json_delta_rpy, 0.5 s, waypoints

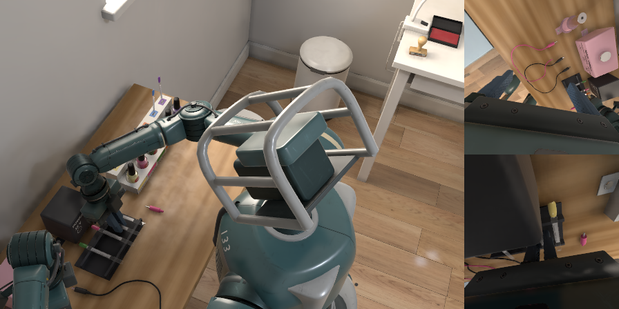R 454 -77 21, -35 2 -94, -5 -100 0, 9. L 389 227 244, -1 -1 -100, 71 -70 0, 110. Base. Camera -20 518 1234, 19 -60 -78, -94 -35 5

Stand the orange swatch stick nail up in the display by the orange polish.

{"right": {"position": {"x": 1.4, "y": -2.8, "z": 63.6}, "rotation": {"roll": -0.5, "pitch": -4.4, "yaw": 0.0}, "grip": 0.06}}
